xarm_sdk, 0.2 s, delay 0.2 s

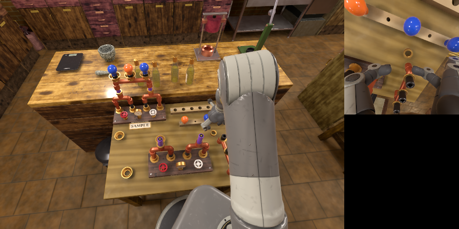R 530 238 117, 0 -1 -100, 81 -59 0, 48, tips 0 -36 157, 30 119 162, 0 35 160, -30 125 157. Base. Head 32 55. Camera 1 195 922, 48 30 -82, 53 -85 0
arm.set_servo_cartesian([530.3, 237.6, 117.0, 179.8, 0.3, 54.2])
arm.set_gripper_position(267)
arm.move_thumb(0.0, -36.4, 157.4)
arm.move_index(30.3, 118.9, 162.0)
arm.move_middle(0.0, 34.7, 159.7)
arm.move_ring(-30.3, 124.7, 157.0)
base.move(0.0, 0.0, 0.0)
head.move(32.3, 55.3)

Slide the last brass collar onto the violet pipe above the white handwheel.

arm.set_servo_cartesian([554.9, 223.8, 56.4, 179.8, 0.0, 39.5])
arm.set_gripper_position(272)
arm.move_thumb(0.0, -36.7, 157.5)
arm.move_index(30.3, 124.5, 156.4)
arm.move_middle(0.0, 35.0, 159.5)
arm.move_ring(-30.3, 124.8, 157.3)
head.move(32.1, 55.3)
